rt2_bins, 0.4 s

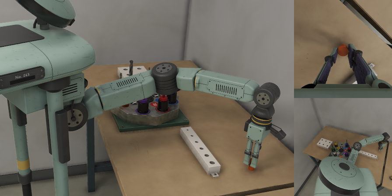R 653 -488 46, 0 0 -100, -99 -16 0, 30. Base. Camera -370 -981 787, 63 64 -44, 73 -68 5

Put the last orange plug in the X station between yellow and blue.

0 132 136 144 128 128 128 255 128 128 128
